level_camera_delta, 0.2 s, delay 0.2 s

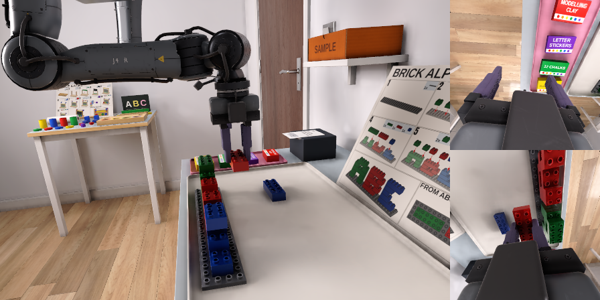R 13 178 568, 1 100 0, -99 1 -12, 30. L -6 182 961, 0 100 0, 0 0 -100, 94. Base. Camera 1062, -2 28 96, 100 7 0

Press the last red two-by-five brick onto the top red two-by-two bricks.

R446492432499500501486 L500500500500500500500 B500500500
